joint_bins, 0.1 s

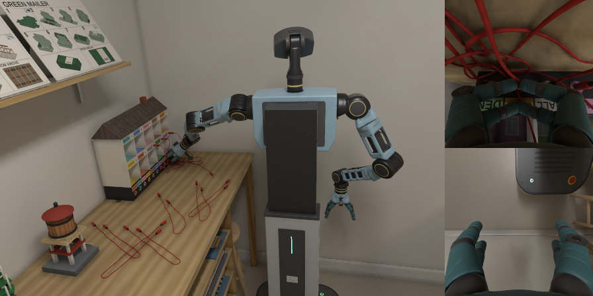R joints -6 33 -45 91 20 -64 -48, 265 -200 658, 0 0 -100, 0 100 0, 112, tips 19 -66 131, 19 66 131, -19 66 131, -19 -66 131. L joints 38 68 -68 52 33 -53 14, 394 762 877, 3 75 -66, -100 3 0, 2, tips 19 8 108, 19 -10 109, -19 -5 107, -19 4 107. Torso joints 791. Base. Camera -1376 -122 1681, 89 28 -36, 27 -96 -8

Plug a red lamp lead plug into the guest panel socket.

128 128 128 128 128 128 128 255 128 128 128 128 128 128 128 128 128 128 128 128 127 126 127 126 120 127 136 0 128 128 128 128 128 128 128 128 128 128 128 128 128 128 128 128
